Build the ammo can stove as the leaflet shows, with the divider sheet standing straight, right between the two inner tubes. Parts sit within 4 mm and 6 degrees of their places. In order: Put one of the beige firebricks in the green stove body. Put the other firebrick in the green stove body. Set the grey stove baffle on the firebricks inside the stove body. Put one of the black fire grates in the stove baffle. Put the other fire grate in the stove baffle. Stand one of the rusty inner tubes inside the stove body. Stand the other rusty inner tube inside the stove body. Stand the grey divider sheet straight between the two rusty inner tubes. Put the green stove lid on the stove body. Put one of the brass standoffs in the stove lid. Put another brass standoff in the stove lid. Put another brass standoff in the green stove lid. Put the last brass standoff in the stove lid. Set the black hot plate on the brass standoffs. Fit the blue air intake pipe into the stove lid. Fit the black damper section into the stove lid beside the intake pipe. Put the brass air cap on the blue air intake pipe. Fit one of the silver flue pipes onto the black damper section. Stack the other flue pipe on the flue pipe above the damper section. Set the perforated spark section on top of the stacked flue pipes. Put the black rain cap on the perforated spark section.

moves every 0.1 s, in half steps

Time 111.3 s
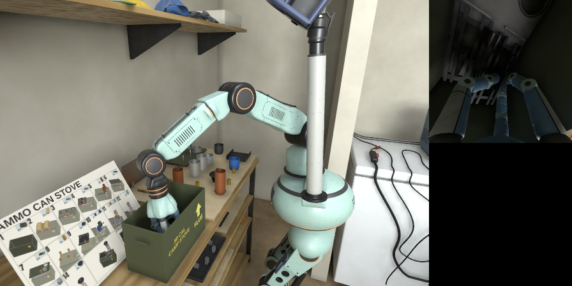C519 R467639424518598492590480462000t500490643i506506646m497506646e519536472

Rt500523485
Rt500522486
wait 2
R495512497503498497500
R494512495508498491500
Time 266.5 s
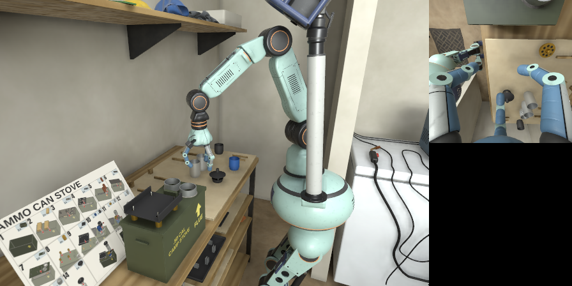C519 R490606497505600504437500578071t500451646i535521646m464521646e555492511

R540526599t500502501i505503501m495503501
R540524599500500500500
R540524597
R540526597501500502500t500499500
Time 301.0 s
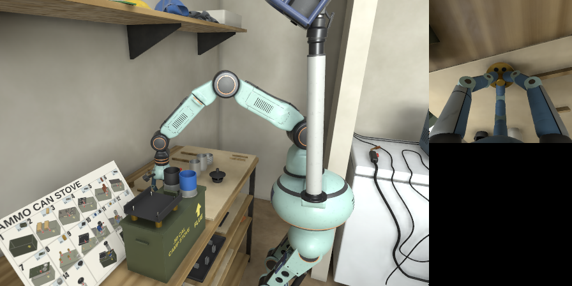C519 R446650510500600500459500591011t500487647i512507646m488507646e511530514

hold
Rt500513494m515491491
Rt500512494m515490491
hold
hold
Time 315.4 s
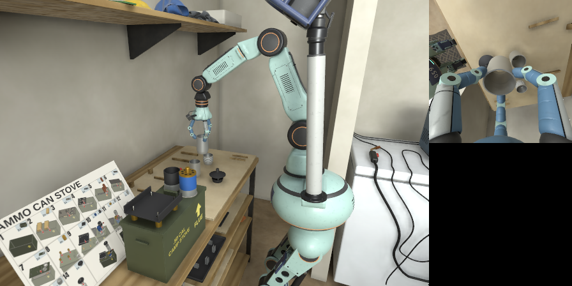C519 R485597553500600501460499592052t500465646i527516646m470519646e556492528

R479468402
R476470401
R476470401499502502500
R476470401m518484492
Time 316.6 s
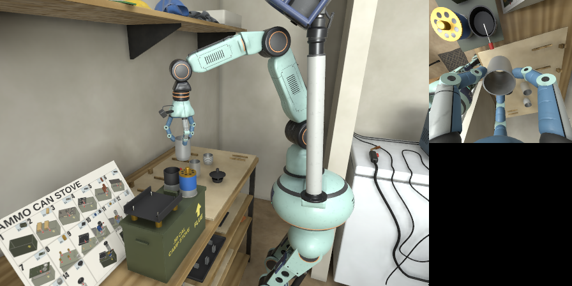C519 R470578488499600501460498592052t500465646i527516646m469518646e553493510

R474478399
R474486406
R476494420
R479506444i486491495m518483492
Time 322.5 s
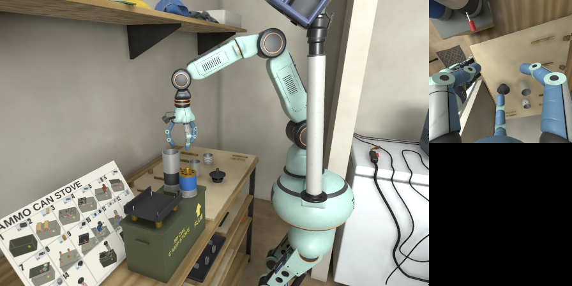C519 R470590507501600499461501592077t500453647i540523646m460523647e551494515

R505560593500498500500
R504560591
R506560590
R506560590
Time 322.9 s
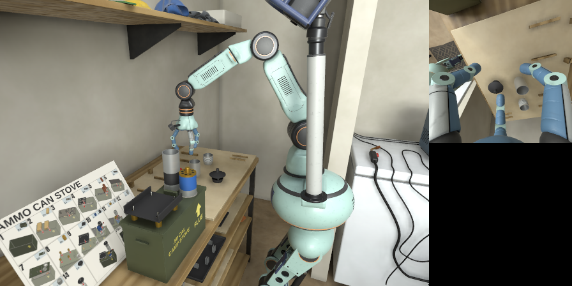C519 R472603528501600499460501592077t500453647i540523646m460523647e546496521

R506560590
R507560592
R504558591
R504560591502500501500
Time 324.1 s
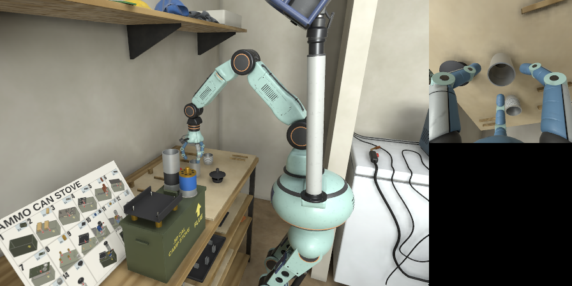C519 R475632572500600499460501592077t500453647i540523646m460523647e533511542

hold
hold
R499512502500498500500
R499524502
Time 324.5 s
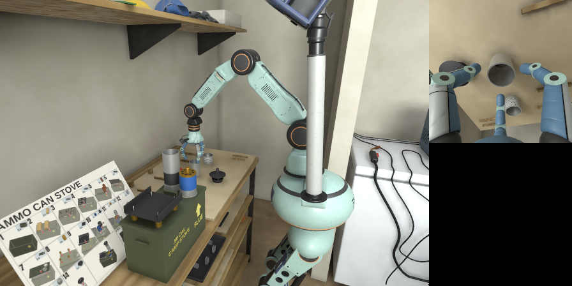C519 R475633572500600500459500591077t500453647i540523646m460523647e532511543

R499530502
R499530502502500499500
R498526501
R500520500
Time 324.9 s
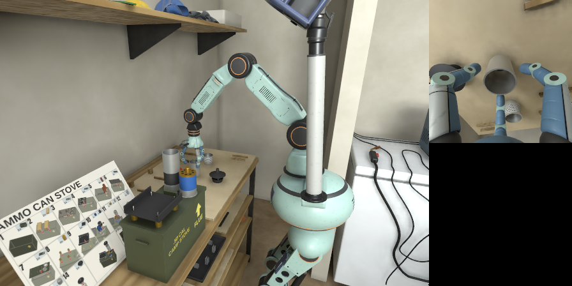C519 R474639572500600500459500591077t500453647i540523646m460523647e529515544

R500510500
hold
hold
Rt500505500i496497500m504497500
hold
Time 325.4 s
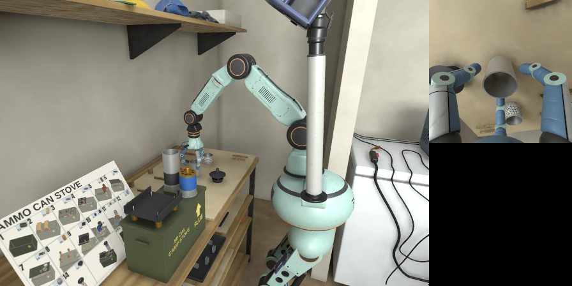C519 R474641572500600500459500591076t500454647i540523646m460523647e529515544

Rt500505500i496498500m504497500
Rt500505500i496498500m504498500
Rt500505500i496498500m505498500
Rt500505500i496498500m505498500
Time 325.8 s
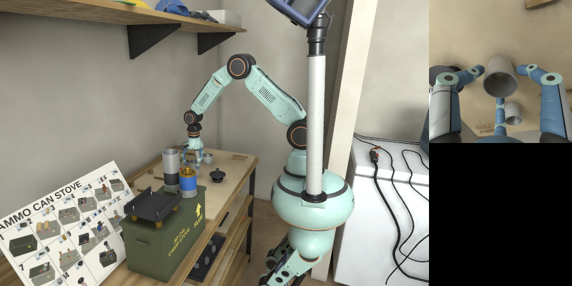C519 R474641572500600500459500591064t500461647i535520646m465520647e529515544

Rt500505500i496498500m505498500
Rt500505500i496498500m504497500
Rt500501500i496498500m501499500
Ri496498500
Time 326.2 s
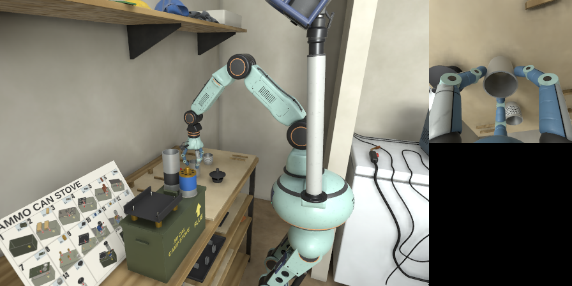C519 R474640572500600500459500591056t500464647i530518647m468519647e529515544

Rt500504499i497498499m505497499
Rt500511497i490494497m513492496
Rt500517495i483490494m520488493
Rt500517495i481489493m520487492
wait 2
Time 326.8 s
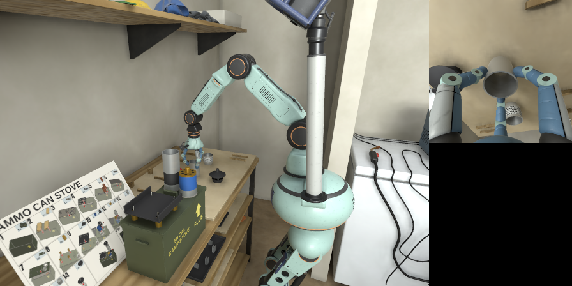C519 R474641572500600500459500591053t500466647i529517646m470518647e529515544

R504480499
R505460494
R507442475
R506432452
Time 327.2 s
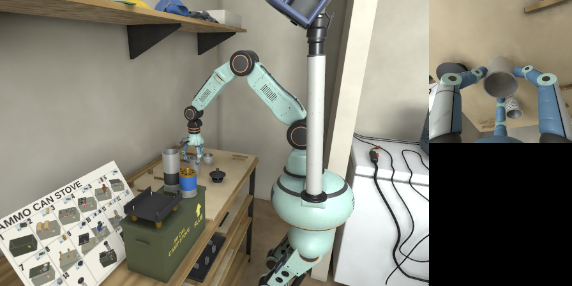C519 R475633570500600500459500591052t500466647i529517646m470518647e532511541

R503426434
R500430425
R497432421
R495432420
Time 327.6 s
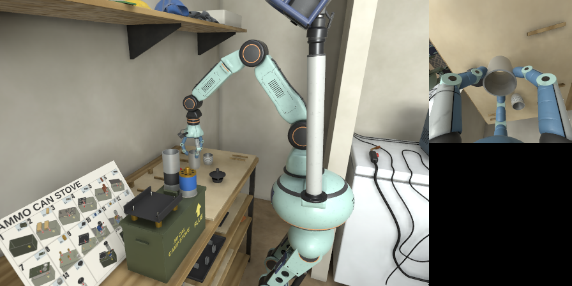C519 R475618554500600501459499591052t500466647i528516646m470519647e541501531

R494434418
R494434418
R492434419m519485492
R492434419
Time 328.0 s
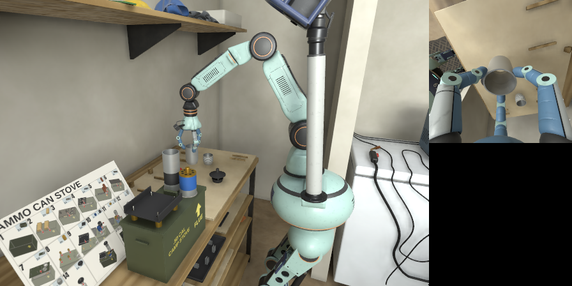C519 R474603536500600501459499591052t500466647i528516646m470519647e548496523

R494434418
R494436418
R495436420
R495436420
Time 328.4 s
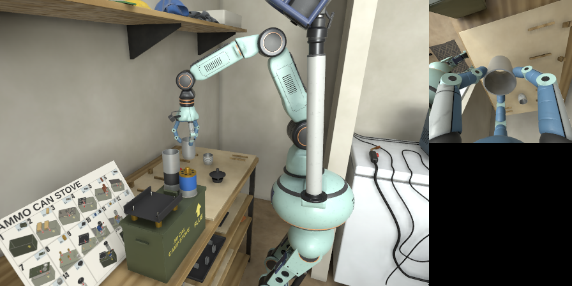C519 R473589518500600501459499591052t500466647i528516646m470518647e553493517

R492436419
R492436419
R494436418i483491493m518485492
R494436418
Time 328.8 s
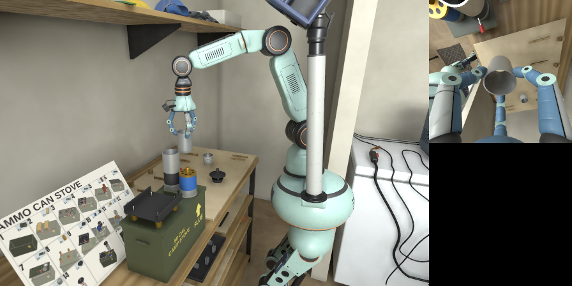C519 R471574500500600501459499591052t500466647i528516646m470518647e555492513

R492436419
R492438417
R489442414
R486452412
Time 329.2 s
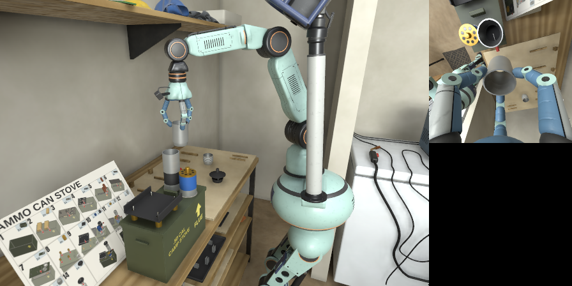C519 R469561482500600501459499591052t500465647i527517646m469518647e552493507

R482472418
R478492427i485490494m519485492
R478512454
R483524478
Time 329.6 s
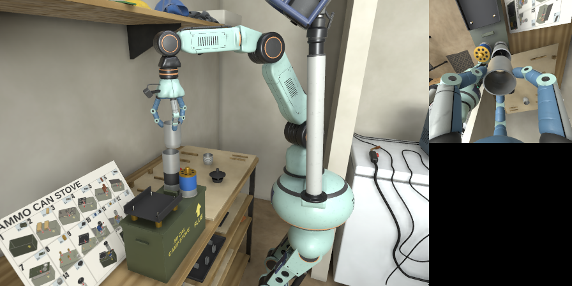C519 R465558466501600501459499591052t500465647i527516646m469518647e545498500

R492518494
hold
hold
hold
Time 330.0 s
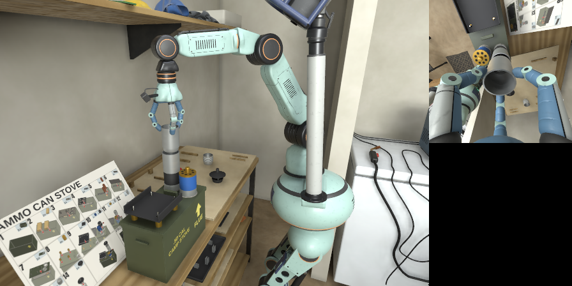C519 R464561466501600501459499591052t500465647i527516646m469518647e544499499

hold
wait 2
R498502501
R497504503498500499500
R495506504497500497500
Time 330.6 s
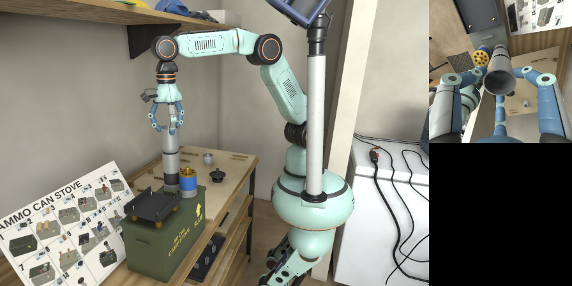C519 R463561466501600500459501591052t500465647i527516646m469518647e543499499

R497508503
R500508500
R502508499i486490494
R500508500
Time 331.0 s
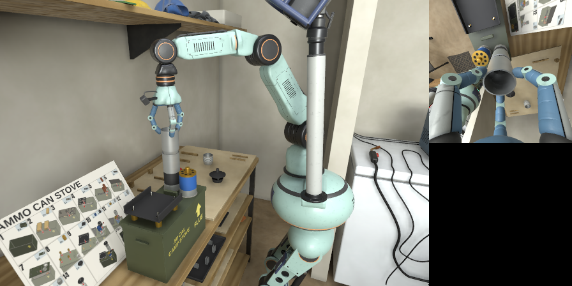C519 R463563466502600500459501591052t500465647i528516646m469518647e543499500

R500510500
R500510500
R500508500
R500508500
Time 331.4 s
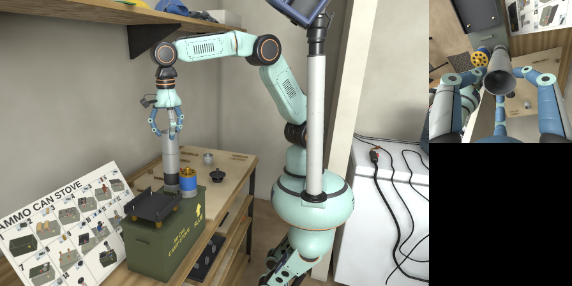C519 R463565466502600500459501591052t500465647i528516646m469517647e543499500

R500510500
R500508500
R500498500
Rt499517494i487490495
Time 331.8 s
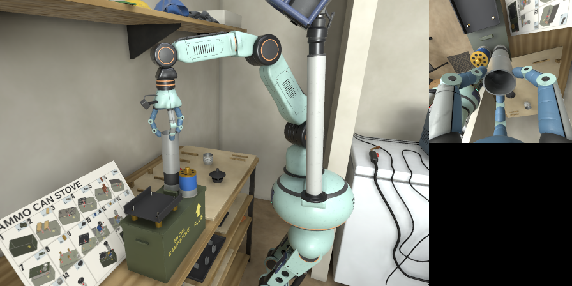C519 R463566466502600500459501591052t500465647i528516646m469517647e542499500

hold
R500500500
Rt499517494i487491495m520484491
hold
Rt499513496i490493496m515488494
Rt500505499i497498499m505496499
Rt500499500i501501500m499501500
Rt500497500i502502500m497502500
Rt500495500i504502500m496502500
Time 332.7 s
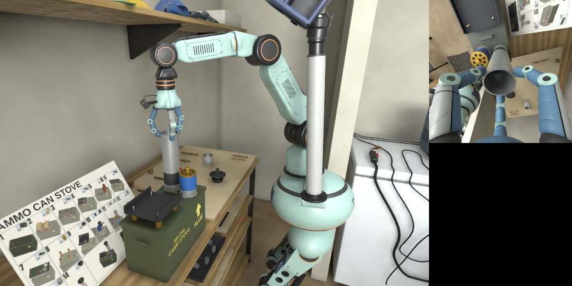C519 R463566466502600500459501591056t500463647i530517646m468519647e542500500

Rt500493500i508504500m494503500
Rt500496500i506504501m496502500
Rm498501500
R500498500
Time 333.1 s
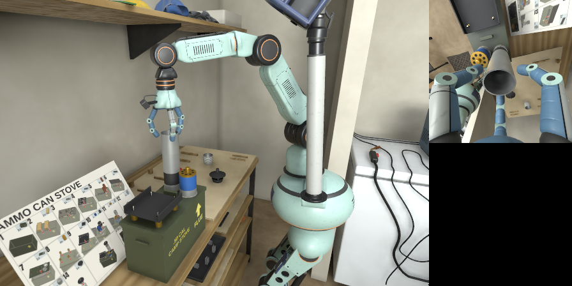C519 R463566466502600500459501591068t500457647i536521647m463521647e542500500

R500486500
R500472500
R502464499
R502464499
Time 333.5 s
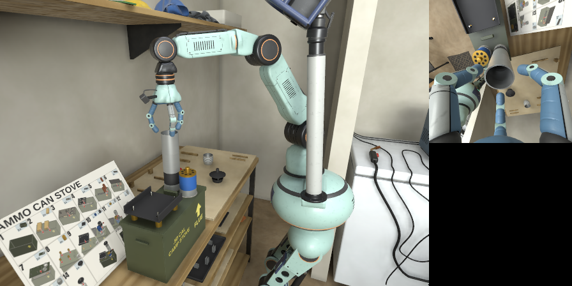C519 R463561466502600500459501591069t500457647i536521647m463521647e543499499

R500478500
hold
hold
hold
hold
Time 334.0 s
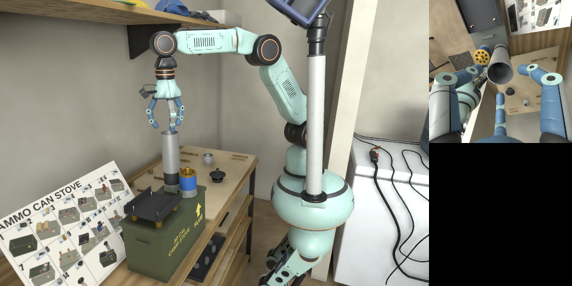C519 R463558466502600500459501591069t500457647i536521647m463521647e543499499

R501482510t500496500i504502500m496502500
R505470524
R510484553
R514506581
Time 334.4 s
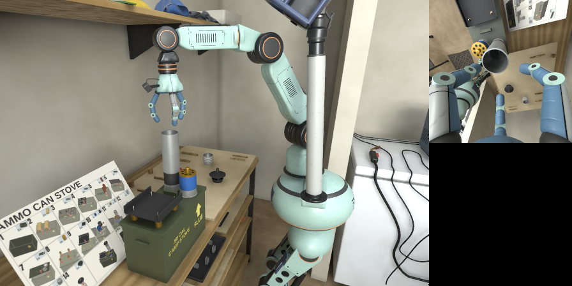C519 R464555475502600499459501591076t500454647i540523647m460523647e545498502

R516528595t500499500
R519544597
R518552593
R516554593502500501500
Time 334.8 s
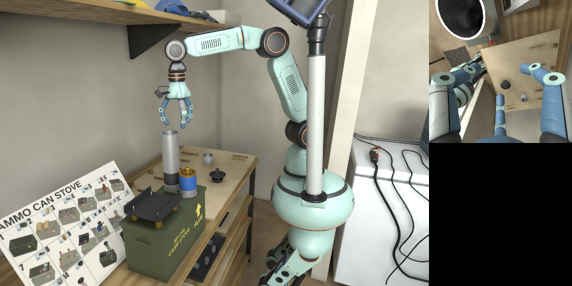C519 R468564495502600499459502591077t500453647i540523647m460523647e552493511

R516556593
R518558593
R516556589
R515558592
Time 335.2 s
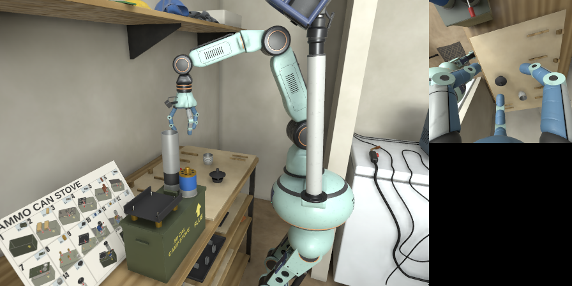C519 R472577516501600499459501591077t500453647i540523647m460523647e555492516

R516560593
R518560593
R517558591
R515556592
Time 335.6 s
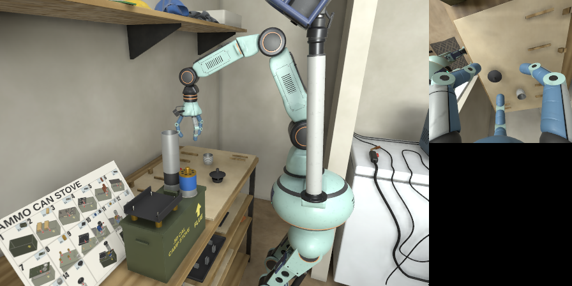C519 R476590536501600499459502591077t500453647i540523647m460523647e554492522

R516558593
R517558591
R517558591502500501500
R517558591
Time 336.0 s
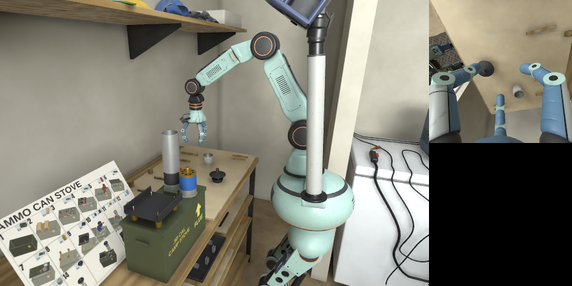C519 R480603556501600499459501591077t500453647i540523647m460523647e550495529

R517556591
R515558592
R515558592
R517558591
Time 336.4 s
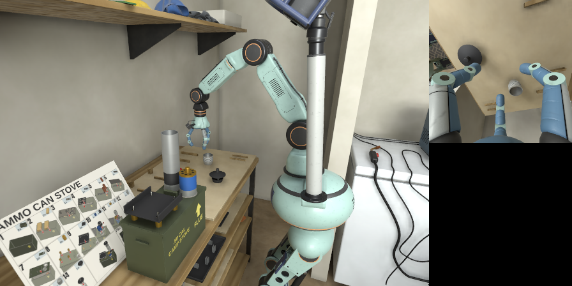C519 R483616577501600499459501591077t500453647i540523647m460523647e544501539

R517556591
R518558593
R516558593
R515558592
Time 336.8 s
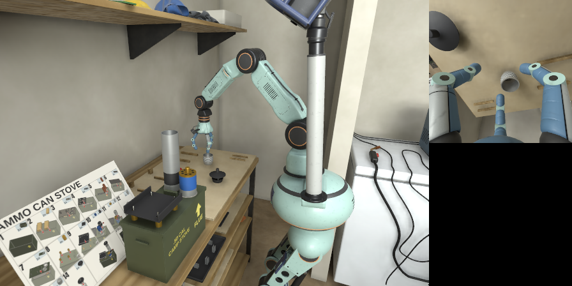C519 R487629597501600499459501591077t500453647i540523647m460523647e539510552

R516554587
R515548577502500501500
R512536559
R508524539
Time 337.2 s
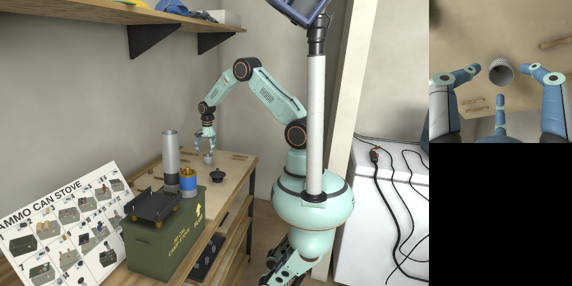C519 R490638612500600500459500591077t500453647i540523647m460523647e537520563

R503512518
R501504504
hold
hold
hold
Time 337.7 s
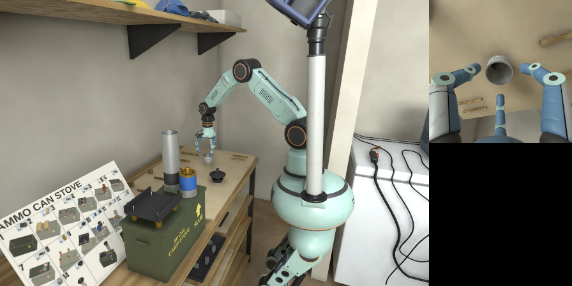C519 R490639613500600500459500591077t500453647i540523647m460523647e537521564

R499512498
R501524498
R501532498
R502532499
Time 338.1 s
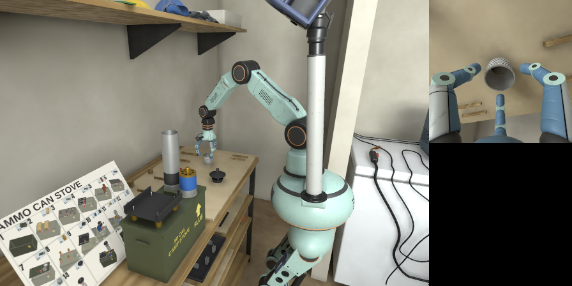C519 R490644613500600500459500591077t500453647i540523647m460523647e536523565

R500528500
R500520500
R500512500
hold
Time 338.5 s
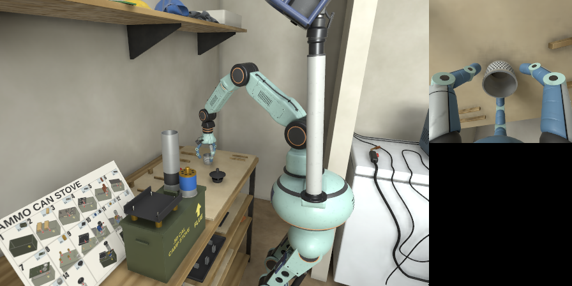C519 R490648613500600500459500591077t500453647i540523647m460523647e534526567

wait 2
Rt500505500i496497500m504498500
hold
Rt500505500i495497500m504498500
Rt500505500i495498500m504498500
Rt500505500i495497500m504498500
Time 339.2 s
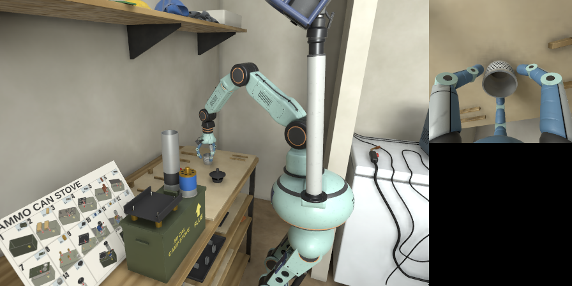C519 R490648613500600500459500591066t500459647i535520647m464521647e534526567

Rt500505500i495497500m505497500
Rt500505500i495497500m505497500
Rt500505500i495497500m505497500
Rt500502500i495497500m505497500
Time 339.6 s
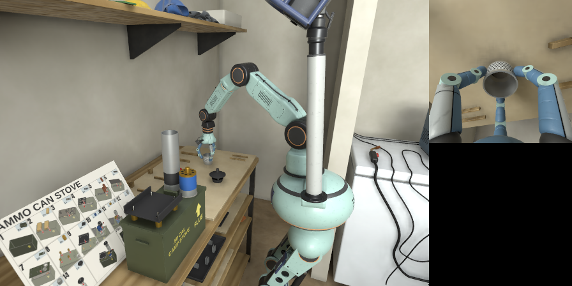C519 R490648613500600500459500591056t500464647i530517647m468518647e534526567

Rt500506498i492496497m507496498
Rt500512496i485492494m514492495
Rt500517494i479488491m520488492
Ri480489492
Ri481489492
